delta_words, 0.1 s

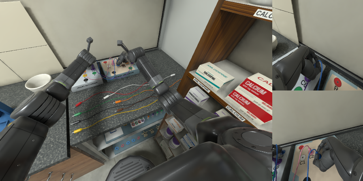R -129 428 630, -68 73 7, 9 -1 100, 1, tips 19 34 107, 19 57 108, 7 44 64, -10 41 57, -21 41 52. L -310 423 629, 18 72 67, 97 1 -26, 0, tips 19 -40 105, 20 -49 106, 6 -45 63, -10 -43 56, -22 -42 51. Base. Camera 495, 1 76 65, 100 -1 0

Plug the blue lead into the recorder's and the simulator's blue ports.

R down 15 near 1 tipnear 1 close 1t502524483i505477484m500501499r499500499l500500499 L down 12 near 1 tipnear 1t502479485i504520485m500500500r500500500l501500500
